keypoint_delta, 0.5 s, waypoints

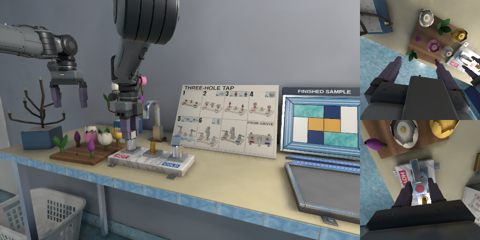R -183 184 660, -1 100 1, 36 0 93, 42. L -411 79 696, 0 100 0, 100 0 -9, 94. Base. Camera 275, 0 20 98, 100 0 0

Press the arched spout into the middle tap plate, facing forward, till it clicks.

R501473503502499493499500504 L500500500
